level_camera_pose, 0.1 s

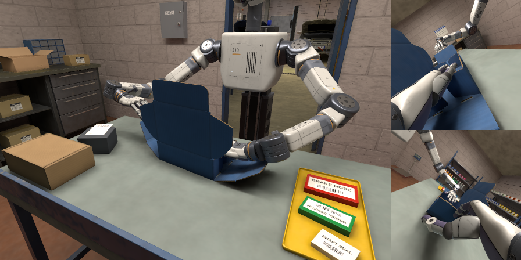R -214 341 904, 42 85 -31, 69 -52 -50, 46, tips 88 18 99, 21 79 126, 4 80 126, -12 78 122, -28 80 109. L 101 437 709, -29 89 34, 76 43 -48, 29, tips 58 -103 75, 27 -144 97, 4 -150 106, -18 -145 97, -40 -124 84. Base. Camera 450, 0 40 92, 100 1 0
R446585476542585469569448450046t500500500i500500500m500500500r500500500l500500500 L525609427471589534576543452029t500500500i500500500m500500500r500500500l500500500 B500500500

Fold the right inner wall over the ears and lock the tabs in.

R455582469543585469569447450046m500500499 L526615428472590534576542451034t502504505m500497496r500499499l500501502
